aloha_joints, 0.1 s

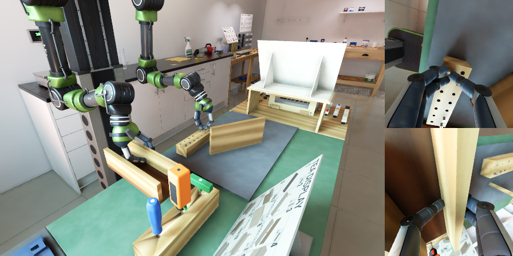R joints -5 -13 120 -18 -95 -80, 434 -175 116, 28 39 -88, 0 92 40, 13, tips 0 -16 145, 12 13 147, -12 15 147. L joints -6 -17 116 -12 -61 -162, 419 207 71, 0 0 -100, 98 18 0, 0, tips 0 8 145, 12 -9 147, -12 -4 145. Torso joints 727. Base. Camera 932 -538 534, -55 70 -46, 79 61 -1
[-0.098, -0.298, 2.025, -0.208, -1.057, -2.819, 0.00, 0.000, 0.008, 0.145, 0.012, -0.009, 0.147, -0.012, -0.004, 0.145, -0.086, -0.227, 2.101, -0.319, -1.663, -1.397, 0.10, 0.000, -0.016, 0.145, 0.012, 0.013, 0.147, -0.012, 0.015, 0.147, 0.727, 0.000, 0.000, 0.000]

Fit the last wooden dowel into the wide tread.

[-0.100, -0.296, 2.046, -0.207, -1.080, -2.821, 0.00, 0.000, 0.004, 0.143, 0.012, -0.002, 0.144, -0.012, -0.004, 0.145, -0.086, -0.227, 2.101, -0.316, -1.663, -1.397, 0.00, 0.000, -0.010, 0.144, 0.012, 0.009, 0.145, -0.012, 0.009, 0.145, 0.727, 0.000, 0.000, 0.000]
